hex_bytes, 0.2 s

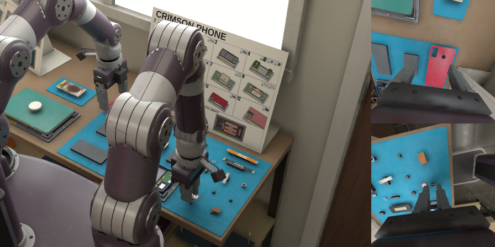R 19 1031 873, 0 100 0, -54 0 -84, 20. L -201 999 1206, 0 100 0, 54 0 84, 78. Base. Camera 1066, 1 67 74, 100 -1 0

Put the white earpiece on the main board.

81D7FC87F800800800C988008008008008008002B1800800800
